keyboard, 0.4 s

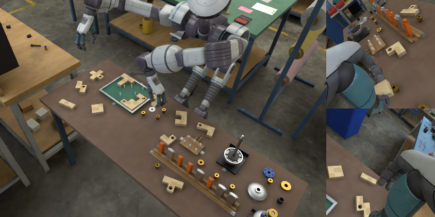R -389 925 1345, 0 100 0, -51 0 -86, 60, tips 21 18 153, 30 98 155, 6 98 155. L 23 1122 1083, 0 100 -1, -71 1 70, 29, tips 22 -34 153, 30 -83 154, 6 -84 154. Base. Camera 1243, 4 73 68, 100 -6 0

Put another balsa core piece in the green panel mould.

L> a25 f15 w69 q3 x15
